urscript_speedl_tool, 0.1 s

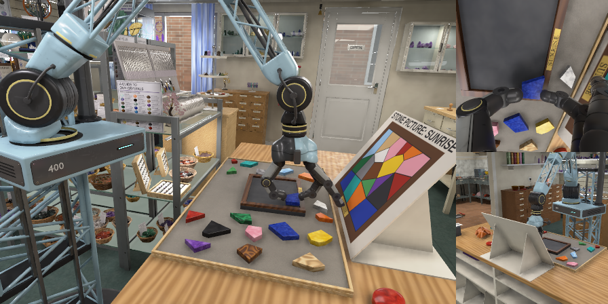R 186 339 682, 8 100 -1, 99 -8 -9, 29, tips 0 -28 158, 30 114 166, 0 25 160, -30 113 166. Camera 383, 1 30 95, 100 -4 0

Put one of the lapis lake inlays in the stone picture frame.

speedl(in_tool([0.003, -0.011, 0.019, -0.01, -0.21, -0.10]), a=5)
rq_move(212)
set_thumb([0.000, 0.000, 0.000])
set_index([0.000, 0.000, 0.000])
set_middle([0.000, 0.000, 0.000])
set_ring([0.000, 0.000, 0.000])
